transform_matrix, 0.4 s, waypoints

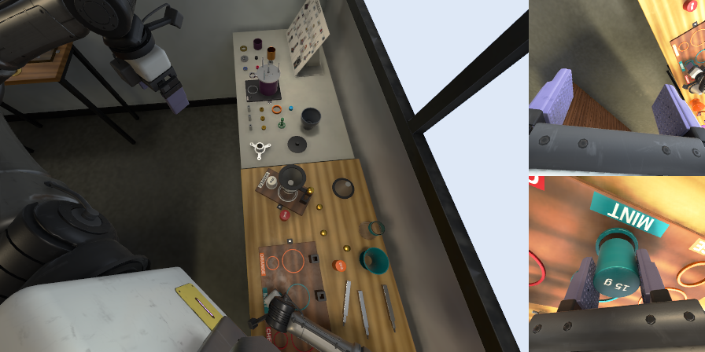R 109 -107 63, 0 0 -100, 20 98 0, 44. L 313 410 622, 0 0 -100, 0 -100 0, 94. Base. Head 40 69. Camera 203 36 962, 28 23 -93, 64 -77 0
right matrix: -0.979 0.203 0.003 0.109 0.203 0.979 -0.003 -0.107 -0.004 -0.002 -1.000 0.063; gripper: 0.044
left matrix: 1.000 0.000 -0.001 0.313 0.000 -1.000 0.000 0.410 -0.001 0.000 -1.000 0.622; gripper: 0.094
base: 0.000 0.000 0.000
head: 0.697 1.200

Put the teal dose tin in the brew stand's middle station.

right matrix: -0.981 0.193 -0.002 0.109 0.193 0.981 0.004 -0.107 0.003 0.004 -1.000 0.051; gripper: 0.034
left matrix: 1.000 0.000 0.000 0.313 0.000 -1.000 0.000 0.410 0.000 0.000 -1.000 0.622
